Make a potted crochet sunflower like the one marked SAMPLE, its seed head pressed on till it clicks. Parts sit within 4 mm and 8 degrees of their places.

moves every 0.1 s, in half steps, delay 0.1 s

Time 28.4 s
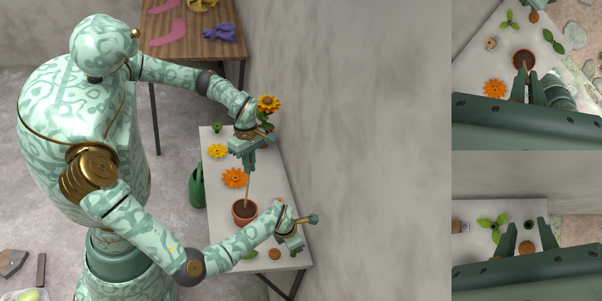C545 R569764409541590515534500406036e488710359 L527717443516597480423500437008e490689517

L498512502
L500512502
L500510500
L498510498
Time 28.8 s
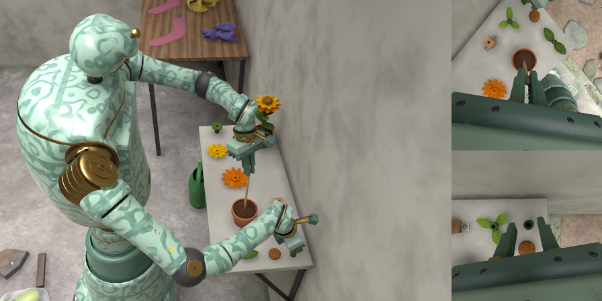C545 R569764409541590515534500406036e488710359 L527720444516597480423500437008e489691517

L498510498
L500510500
L500506502
hold
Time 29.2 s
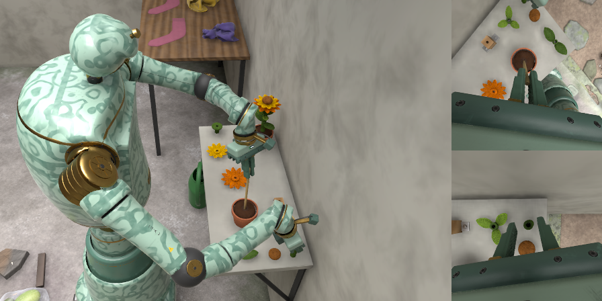C545 R569764409541590515534500406036e488710359 L527722443516597480423500437008e489692516

hold
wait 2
R500514500 L500516498502500500500
R500528500 L500532498
R500534500500502500500 L500536496502500502500
